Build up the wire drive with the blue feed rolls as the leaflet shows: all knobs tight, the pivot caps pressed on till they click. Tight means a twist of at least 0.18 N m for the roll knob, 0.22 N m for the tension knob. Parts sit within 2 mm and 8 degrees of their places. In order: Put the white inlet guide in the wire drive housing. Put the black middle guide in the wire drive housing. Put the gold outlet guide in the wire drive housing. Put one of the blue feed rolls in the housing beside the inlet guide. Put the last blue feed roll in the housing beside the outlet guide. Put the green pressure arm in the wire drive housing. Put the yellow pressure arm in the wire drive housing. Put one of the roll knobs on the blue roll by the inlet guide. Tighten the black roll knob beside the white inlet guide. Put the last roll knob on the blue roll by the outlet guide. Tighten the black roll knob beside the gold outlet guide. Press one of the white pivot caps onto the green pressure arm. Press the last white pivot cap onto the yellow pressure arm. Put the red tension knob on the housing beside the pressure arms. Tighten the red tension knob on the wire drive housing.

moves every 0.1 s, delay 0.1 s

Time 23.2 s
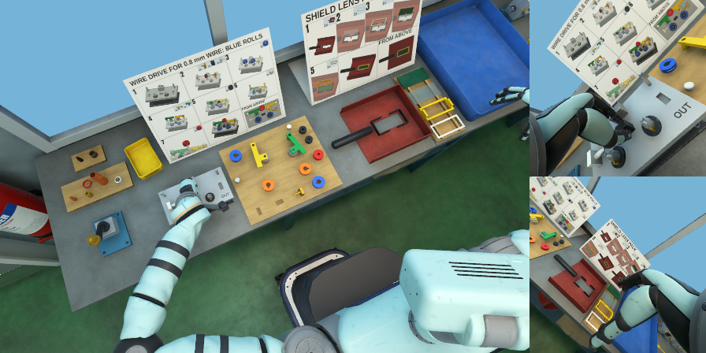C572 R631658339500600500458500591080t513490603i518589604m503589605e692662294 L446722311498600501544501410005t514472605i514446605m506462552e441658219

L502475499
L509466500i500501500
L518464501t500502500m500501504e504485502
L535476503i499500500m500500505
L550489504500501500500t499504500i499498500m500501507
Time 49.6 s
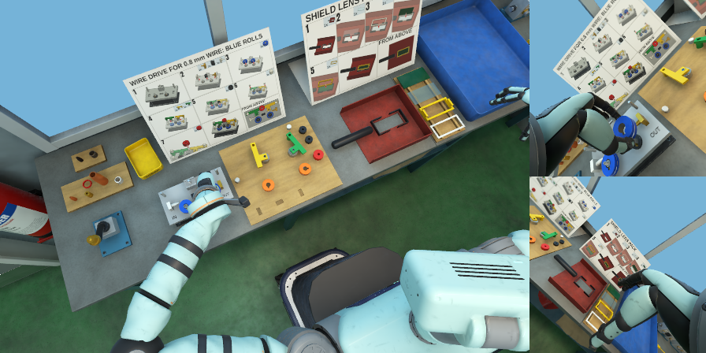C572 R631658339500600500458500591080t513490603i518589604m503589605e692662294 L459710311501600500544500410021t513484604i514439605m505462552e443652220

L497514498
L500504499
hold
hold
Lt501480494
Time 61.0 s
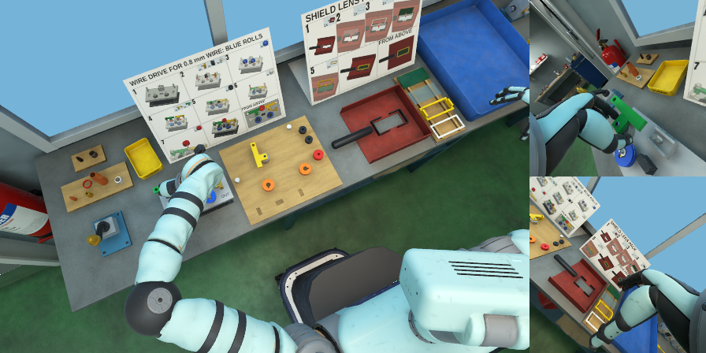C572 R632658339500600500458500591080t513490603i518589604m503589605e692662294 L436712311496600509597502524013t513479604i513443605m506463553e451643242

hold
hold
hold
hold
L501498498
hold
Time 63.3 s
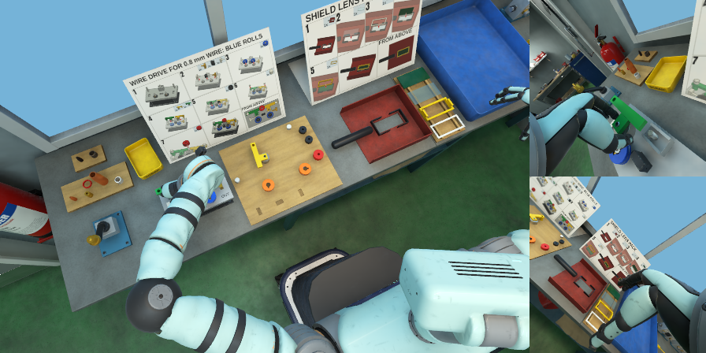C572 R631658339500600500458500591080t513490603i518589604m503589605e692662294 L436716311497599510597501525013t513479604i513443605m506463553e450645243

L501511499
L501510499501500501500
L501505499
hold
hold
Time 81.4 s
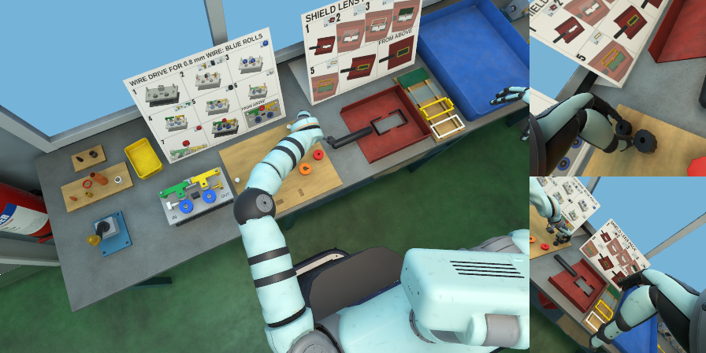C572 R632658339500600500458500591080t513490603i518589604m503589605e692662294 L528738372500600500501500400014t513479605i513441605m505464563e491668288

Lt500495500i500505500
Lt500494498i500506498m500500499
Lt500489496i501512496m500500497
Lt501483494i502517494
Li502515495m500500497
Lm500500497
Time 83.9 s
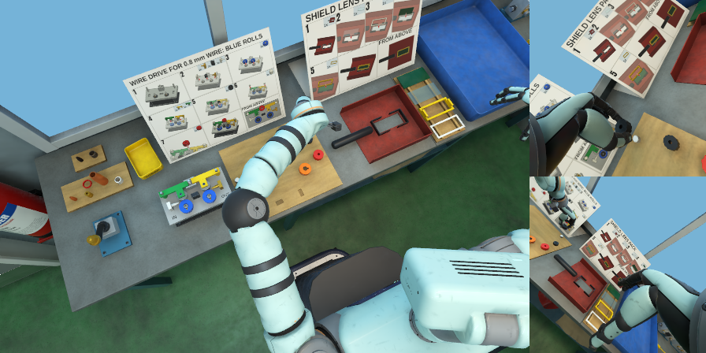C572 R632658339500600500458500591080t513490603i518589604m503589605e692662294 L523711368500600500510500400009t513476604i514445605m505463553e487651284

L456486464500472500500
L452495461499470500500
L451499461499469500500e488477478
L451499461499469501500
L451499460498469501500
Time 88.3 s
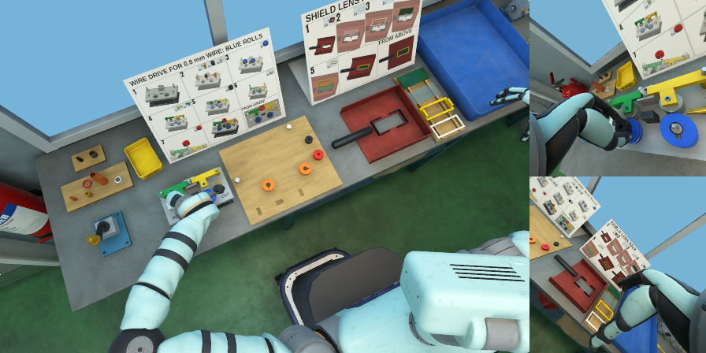C572 R631657339500600500458500591080t513490603i518589604m503589605e692662294 L440718302500600499584499445009t514475604i513444605m505463553e445646222

L501499499501550499500
L500498499501547499500
L500498500501544500500
L500498500501545500500e496513503
L500498500500549500500
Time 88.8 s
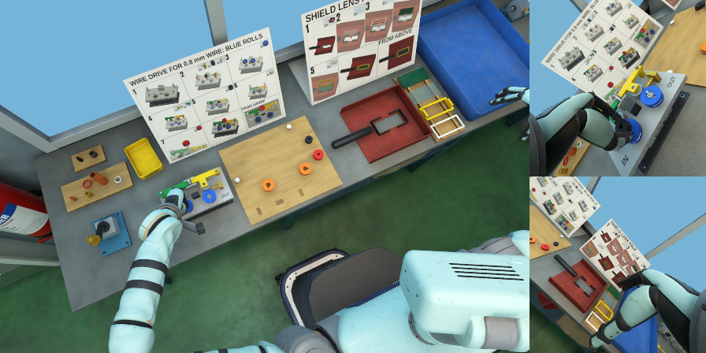C572 R631657339500600500458500591080t513490603i518589604m503589605e692662294 L440718303500600499508499400009t514475604i513444605m505463553e444650210

L501498500501553500500
L501498500501554499500
Re500499500 L502497500500553499500e496526537
L503497500500552500500t499484495e497541538
L502498499500542500500t499491498i501508498e500545533
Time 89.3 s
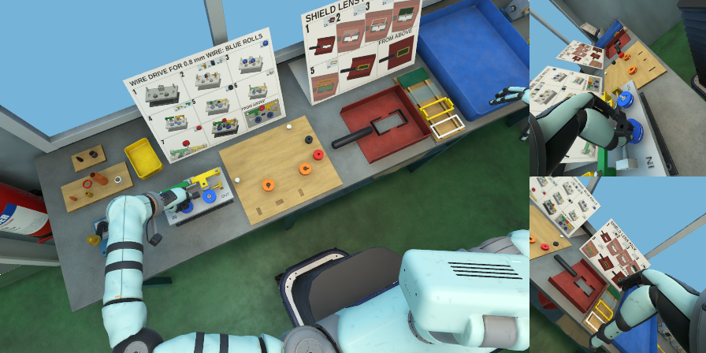C572 R631657339501600500458500591080t513490603i518589604m503589605e692662294 L439718303501600500423500437009t516476604i514445605m505463553e441661222

L501499498500523500500t500498500i500501500
Lt500501500i500499500e501511510
L501498498499500501500i500498500
L501499499499489501500t500501500i500498500
L500499499499469501500t500501500i500498500
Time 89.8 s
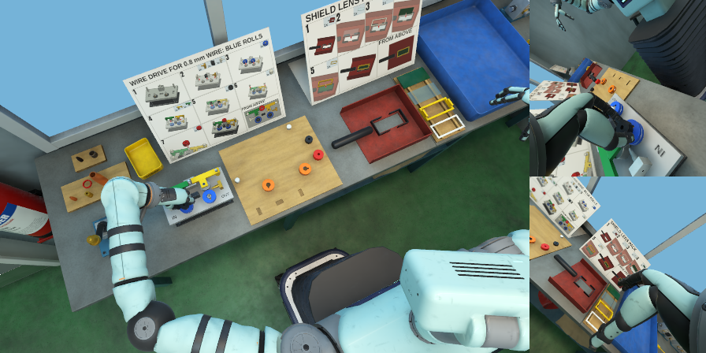C572 R632658339500600500458500591080t513490603i518589604m503589605e692662294 L440718303501600501404501471013t516478605i513443605m505463553e441673231

L500499498499454500500t500501499i500499500
L500499498500448500500i500501500
L500498498501447500500i500501500
L501498498501446500500t500501500m500500501
L501498499500446500500t500502500i500499500m500501502
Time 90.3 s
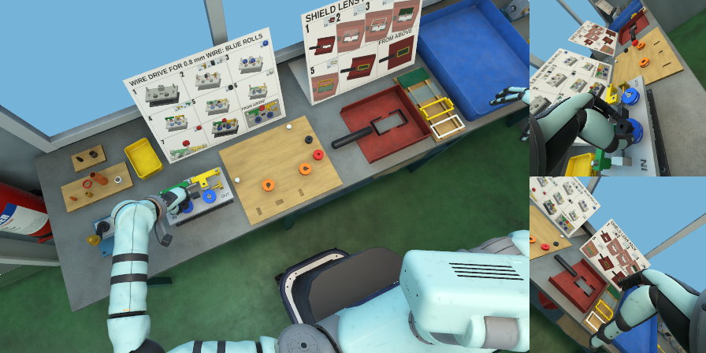C572 R631657339500600500458500591080t513490603i518589604m503589605e692662294 L439718303500600499455499411014t515479604i513442605m505463553e440666212

L501499499500448500500
L501499499500448500500
L501498500501447501500m500500501
L500497500501445502500t499500500m500500501
L500498500500445502500m500500504e499503535
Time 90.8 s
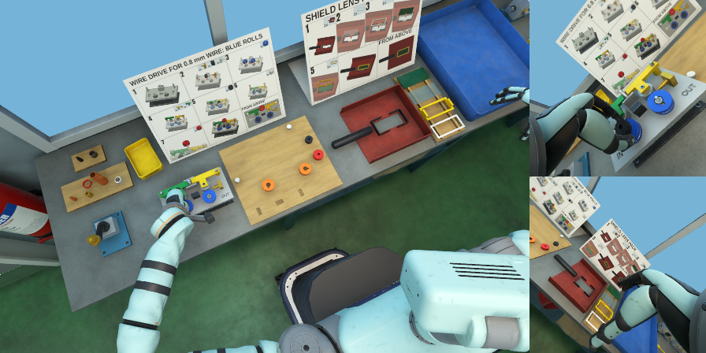C572 R631658339500600500458500591080t513490603i518589604m503589605e692662294 L440718302502600499542498409016t515481604i513441605m505464555e441661210

L500498500500445501500t498500500m500500505
L500498500499445501500
L500497499499452502500i500499500m500500503
L500497499499466503500i499499500m500500502
L500498499499477502500m500500502
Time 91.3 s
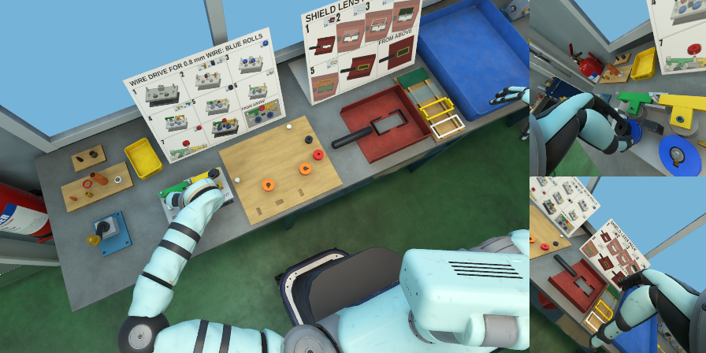C572 R631658339501600500458500591080t513490603i518589604m503589605e692662294 L440718303502600501600498496016t513481604i513441605m505464560e442662230

L500498499499481501500
Re500499500 L501499499499483500500e509482520
L502500500499483500500e518460523
L500497499500485500500t499497500i500504500e523454524
L498495498500491501500t499496500i500505500
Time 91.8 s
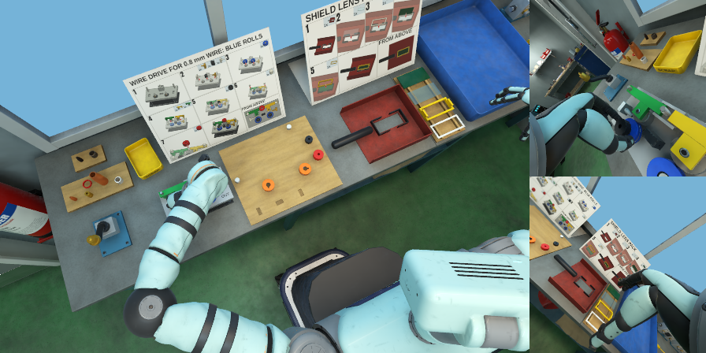C572 R631657339501600500458500591080t513490603i518589604m503589605e692662294 L440719303501600500594499533017t513481604i513440605m505464562e447652241

Li500505500e506491505
Lt500497500i501500500
Lt500497501i500499500
Lt500499501
Lt500496499i500507499
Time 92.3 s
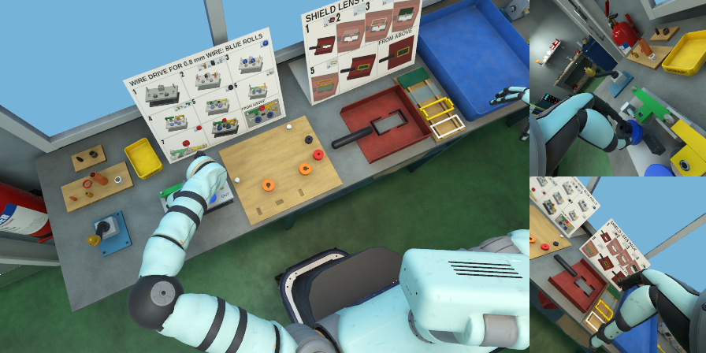C572 R631658339500600500458500591080t513490603i518589604m503589605e692662294 L440718303500600500591500541012t513478604i513442606m505464562e451644244

Lt501490497i501513497m500500498
Lt501485495i502518495m500500497
hold
L500499499500506500500t502484495i503517495m500500497
L500499499500527500500
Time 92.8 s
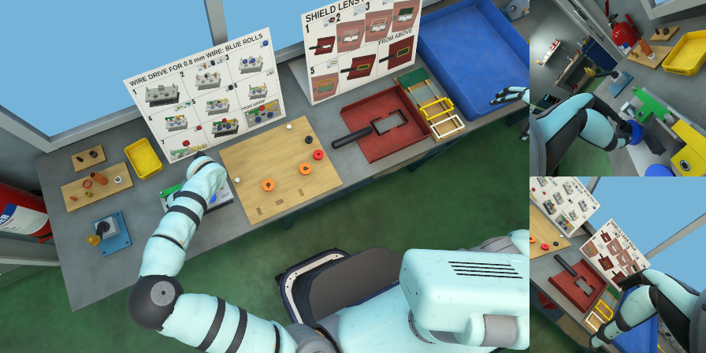C572 R632658339500600500458500591080t513490603i518589604m503589605e692662294 L440718303500600500592500540009t513476604i512445605m505464559e451644244

L500499499501546499500m500500497
L500499498501553499500
L499499499501554500500
L500499499501554500500t501485495m500500498
L500499499501554500500
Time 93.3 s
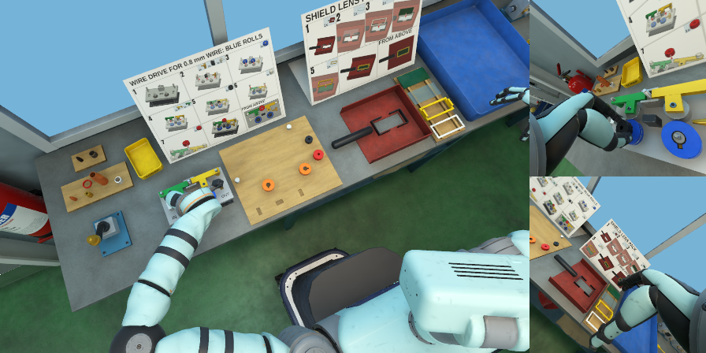C572 R631657339500600500458500591080t513490603i518589604m503589605e692662294 L440718303500600499589499455009t513476604i513445605m505464556e444650225

L500500499501555499500
L501500499500554499500t500484495m500499498
L500499499501550499500
L500499499501546499500
L499500499501547499500
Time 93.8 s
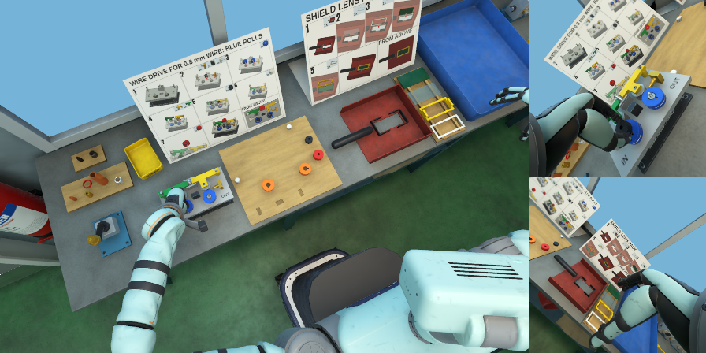C572 R631658339500600500458500591080t513490603i518589604m503589605e692662294 L440718303500600499512499401009t513476604i513445606m506463553e443654209

L499500500501550499500
L500499500501552499500
L500499500501554499500
Re500499500 L500499500500554499500e497523541
L502498501500552499500t500486496i502516495e499539544
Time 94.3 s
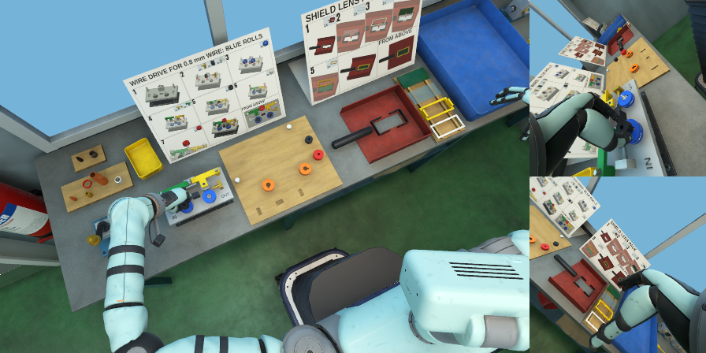C572 R631658339500600500458500591080t513490603i518589604m503589605e692662294 L440718303499600500425500434009t513476604i513445606m506463553e441660218

L501499500500536499500t500494498i501507498e501537532
L500500499500517499500t500499500i500499500
L501500499499506500500t499501500i500499500
L501499499t499502500i500499500
Lt499502500i500498500
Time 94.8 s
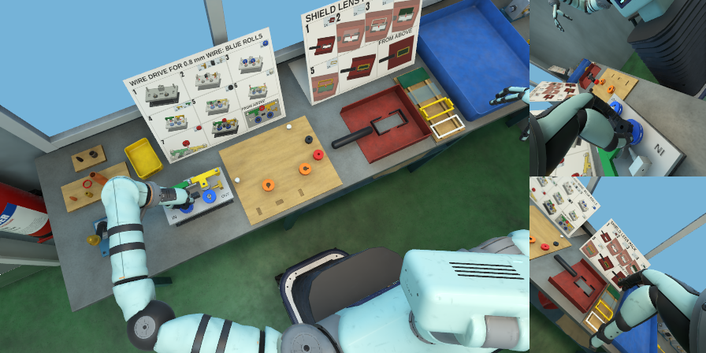C572 R632658339500600500458500591080t513490603i518589604m503589605e692662294 L440718303500600500404501472012t514478605i513443606m506463553e441672231

Lt499503500i500496500
hold
Lm500501502
Lm500500505
L502497499i500501500m500501506
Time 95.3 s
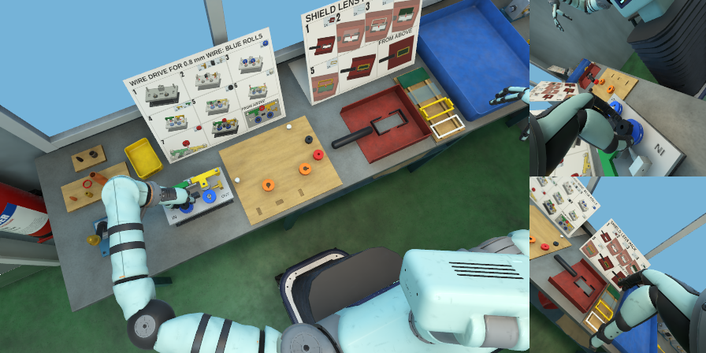C572 R631658339500600500458500591080t513490603i518589604m503589605e692662294 L440718303500600500404500472017t513481604i513439606m506463554e441672232

Lm500501506
Lm500500505
L500499499m500500502
Lm500500502
L500499499500493500500m500500501
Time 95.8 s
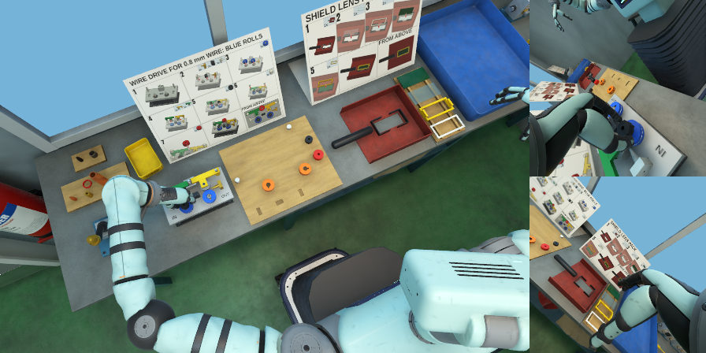C572 R631658339500600500458500591080t513490603i518589604m503589605e692662294 L440718303500600500404500472016t513481605i513440606m506464561e441672231

L501499499500473500500
L501498498500454500500
L500498497500447500500
L500498498501446500500
L500498499501446500500
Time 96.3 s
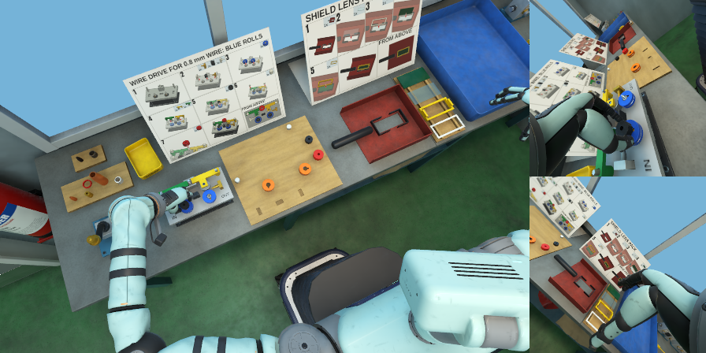C572 R631657339500600500458500591080t513490603i518589604m503589605e692662294 L440718303500600498443499418016t513481605i513440606m506464562e440668217

L501498500501446500500
L501498500501447500500
L501498499501448500500
L501497499501447501500
L500497500501446501500
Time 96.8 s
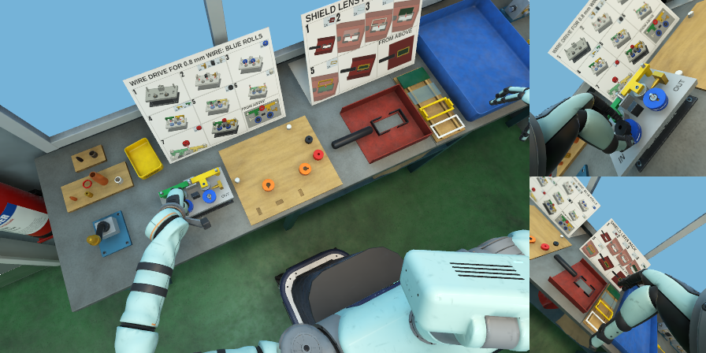C572 R632658339500600500458500591080t513490603i518589604m503589605e692662294 L440718302501600499538498408016t513481605i513440606m506464562e442660208

L500498501501445501500
L500498500500445501500
L500498500499445501500
L501497500499449502500e506495547
L501497500499462502500
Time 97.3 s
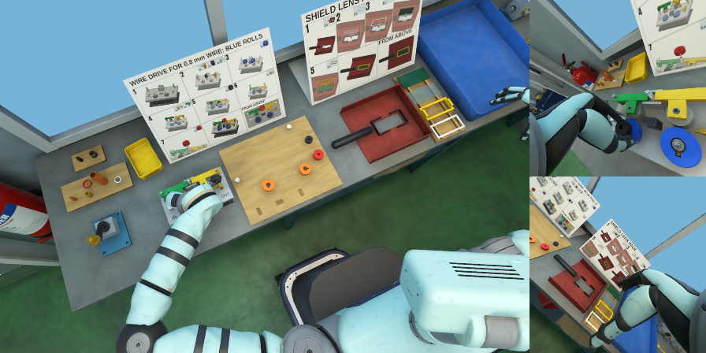C572 R631658339501600500458500591080t513490603i518589604m503589605e692662294 L440718303502600501599498485016t513481605i513440606m506464562e441662225

L500497499499475501500
L500497498499481501500
Re500499500 L502499499499483500500e509484520
L502500500499483500500e518462524
L500498499500483500500t500497500i500505500e524453525
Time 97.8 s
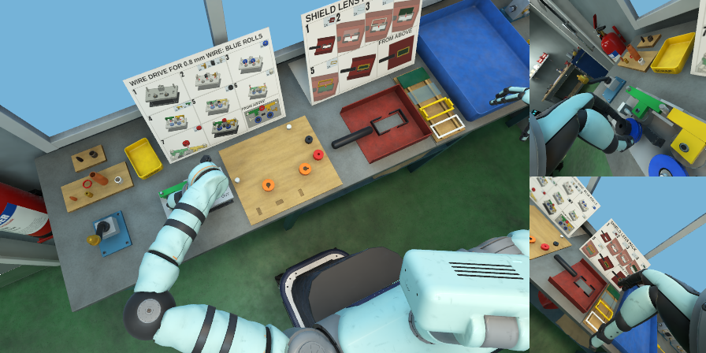C572 R631657339501600500458500591080t513490603i518589604m503589605e692662294 L441718303501600500596499529017t513481605i513440606m506464562e445657238

L498495499501490501500t500495500i500502500
L499496498500497501500t500495500e506491505
Lt500495500i500501499
L499499498t500496500
Lt500498500
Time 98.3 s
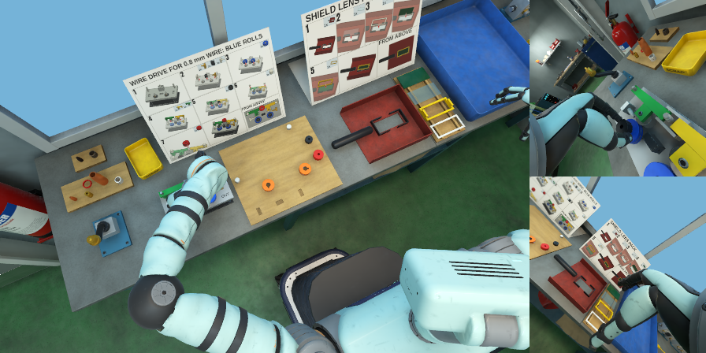C572 R632658339500600500458500591080t513490603i518589604m503589605e692662294 L440718303500600500591500541011t513476605i513441606m506464562e451644244

Lt500495498i501508498
Lt501489496i502514497m500500498
L500499499500505500500t501484494i502518495m500500497
L500499499500525500500t501485495
L500499499500544499500m500500497
L500499498501552499500m500500497
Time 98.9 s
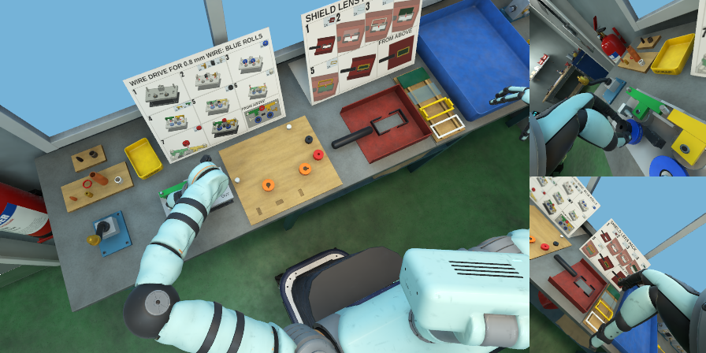C572 R632658339500600500458500591080t513490603i518589604m503589605e692662294 L440718303500600499599500516008t513475604i512443605m506464559e449645241

L500499498501554500500
L500499499501554500500m500500497
L500499500501554499500
L500499499501554499500e499505465
L500500499501554499500m500500498
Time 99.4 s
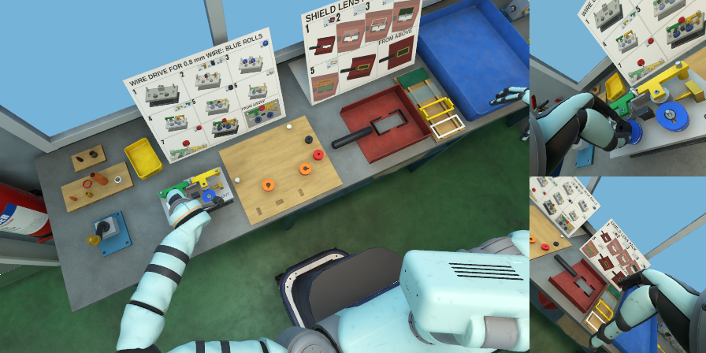C572 R631657339500600500458500591080t513490603i518589604m503589605e692662294 L440718303500600499566499425009t513475604i512444605m506464555e443652216

L501499500501550499500
L500499500501546499500
L499500500501547499500m500499499
L500499500501550499500
L501499500501552499500
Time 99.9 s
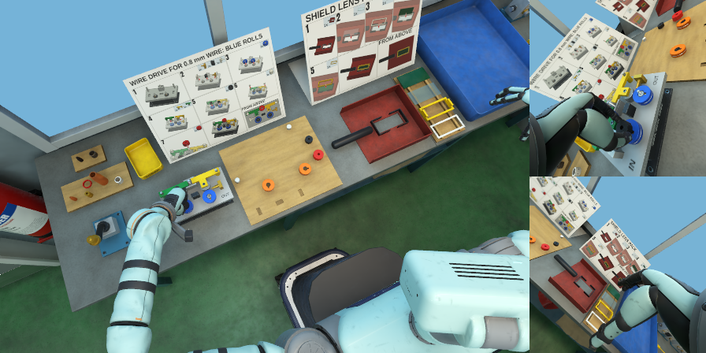C572 R632658339500600500458500591080t513490603i518589604m503589605e692662294 L440718302499600499478499402009t513475604i512444605m506463553e443654210

L501499501501554499500
Re500500500 L501499501500553499500e497524540
L503498501500552499500t500485496i502514496e498539544
L502499500500539500500t499493498i501507498e500539534
L501500499499519500500t500499500i500499500
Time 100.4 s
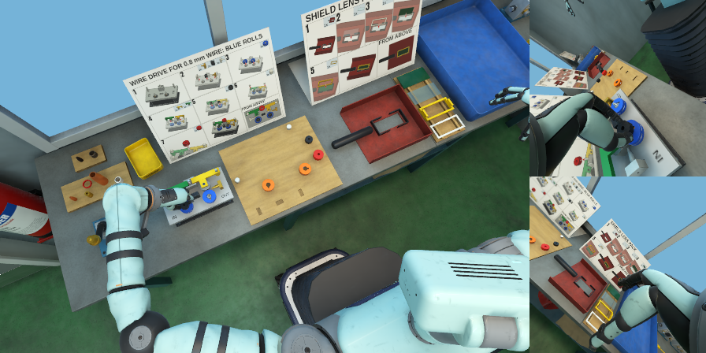C572 R631657339500600500458500591080t513490603i518589604m503589605e692662294 L440718303501600501407501463010t514477604i513446605m506463553e441667227

L501499499499505500500t499500500i500498500e501510509
L501499499499499500500t499501500i500498500
L501499499499485500500t499501500i500498500
L501500499499465500500t499502499i500498500
L501499499500452500500
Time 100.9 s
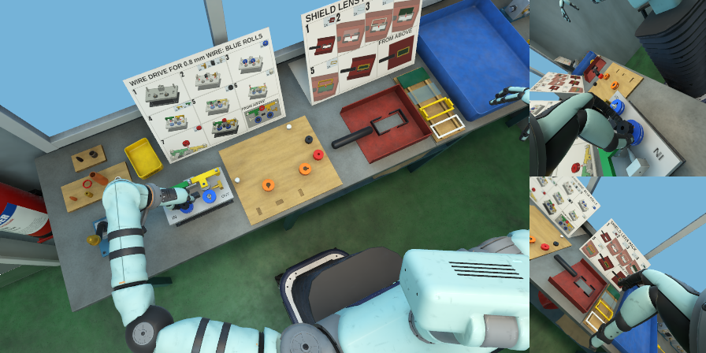C572 R631658339500600500458500591080t513490603i518589604m503589605e692662294 L440718303500600499410500456014t514479605i512442605m506463553e441673229

L501498498501447500500
L501498498501446500500
L501498499500446500500m500500501
L501498500500447500500t500501500m500501505
L501499499501448500500i500499500m500501506
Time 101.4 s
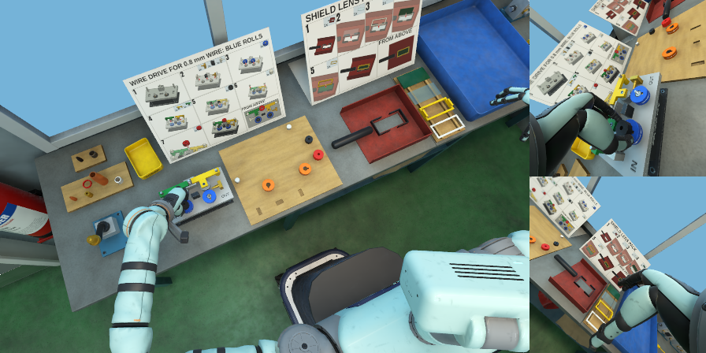C572 R632657339500600500458500591080t513490603i518589604m503589605e692662294 L440718303500600498488498401016t514480604i512441605m506463554e441664209

L501499499501447500500t499501501m500501506
L501498500501446500500m499500505e499498517
L500497500501446501500
L499497500500445502500
L500498500499445501500
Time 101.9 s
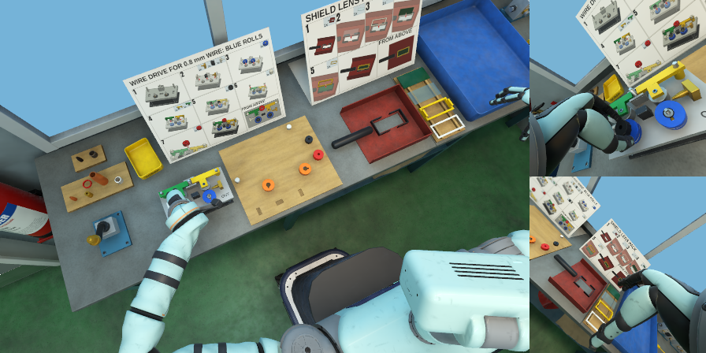C572 R631658339501600500458500591080t513490603i518589604m503589605e692662294 L440718303502600500577499437017t513481605i513440605m505464561e441661213

L500498500499445501500
L500498500499453502500
L500497499499467502500
L500497498499477501500
L501498499499480501500e508486522
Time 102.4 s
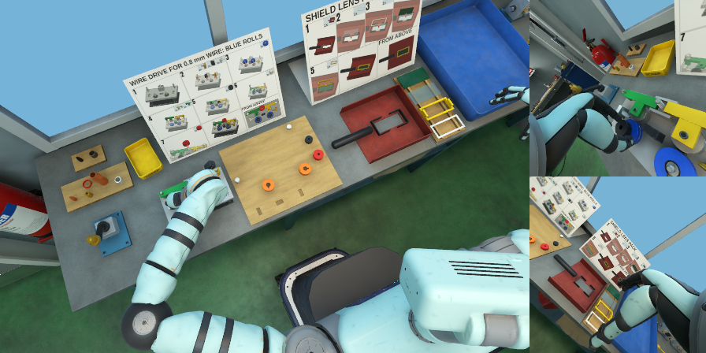C572 R632658339500600500458500591080t513490603i518589604m503589605e692662294 L440718303501600501599499513017t513481605i513440605m505464562e443661233

L502500500499481500500e517466525
L500499499499484500500t500494500i500504500e522455525
L499496499500489501500e517468516
L499495499500495501500t500494500i500505500e509486509
L499498498500498500500t500495500i500499500
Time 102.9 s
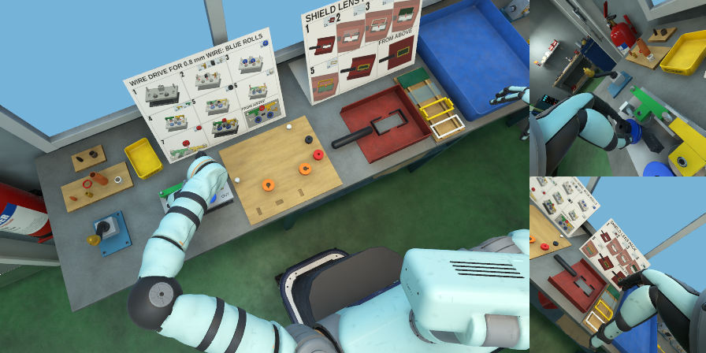C572 R632658339500600500458500591080t513490603i518589604m503589605e692662294 L440718303500600500592500540012t513477605i513441605m505464562e450646244

Lt500495500
L500499498t501495498i501506499
Lt501489496i502513497m500500498
Lt501484494i502518495m500500497
L499499499500511500500i502516495
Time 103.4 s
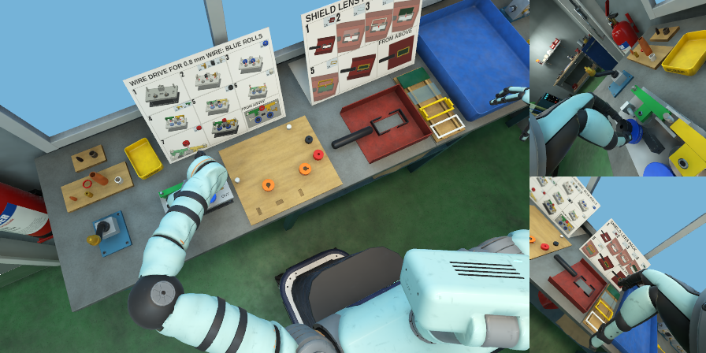C572 R632658339500600500458500591080t513490603i518589604m503589605e692662294 L440718303500600500591500541009t513475604i513443605m505464561e451645244

L500499499500532500500m500500497
L500499498500548500500t501484495
L499499498501553500500m501500497
L499499499501554500500
L500499499501554499500
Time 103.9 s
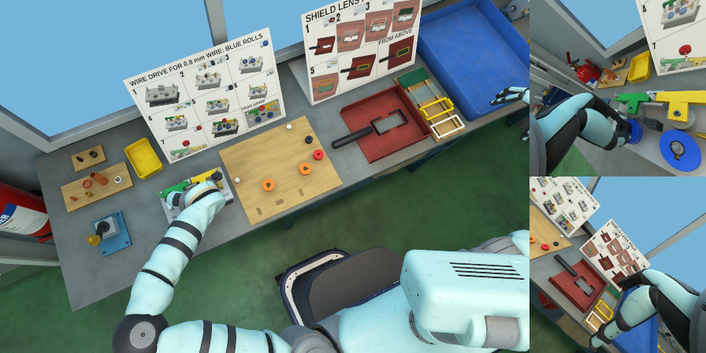C572 R632658339500600500458500591080t513490603i518589604m503589605e692662294 L440718303500600500596500470008t513474604i513443605m505464557e445649229

L500499499501554499500m500500498
L500500500501555499500
L500500500501553499500
L500499499501549499500t503484495m500499498
L499499500501546500500
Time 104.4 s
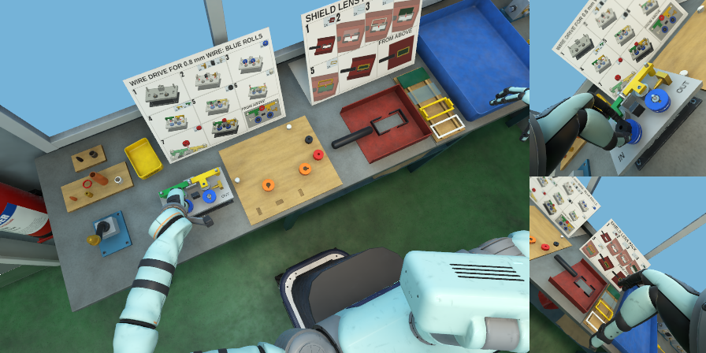C572 R631657339500600500458500591080t513490603i518589604m503589605e692662294 L440718302500600499526499403008t512474604i513443605m506464554e443653210

L499499501501547500500
L500499501501550499500
L501499501501553498500
L502499501501554499500
L502499501500553499500e498525542
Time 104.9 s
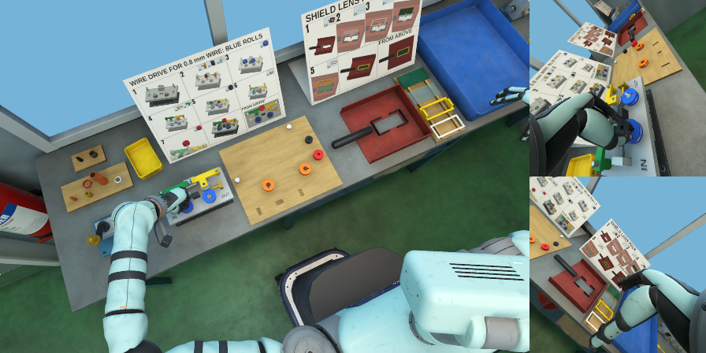C572 R631657339500600500458500591080t513490603i518589604m503589605e692662294 L440718303500600500437500422009t515475605i513444605m506463553e441659216

L503498501500550499500t499487496i501511497
L502499500500533499500t499495499i500504499
L502500499499514500500t499500500i500499500
L502499499499503501500t499501500i500498500e501509507
L502499499499496500500t499501500i500498500e500505501
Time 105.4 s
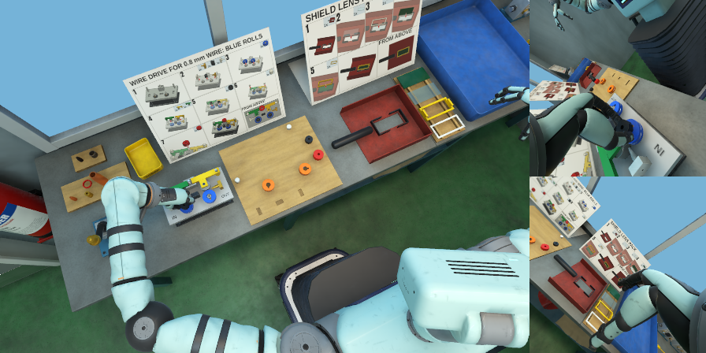C572 R631658339500600500458500591080t513490603i518589604m503589605e692662295 L440718303500600501404500472011t515477605i513443605m506463553e441672231

L501500499499478499500t499501499i500497500
L501500499500460500500t500501499
L501498499500450500500i501500500
L500497498500447500500i500502500
L501498498501446500500i500502500
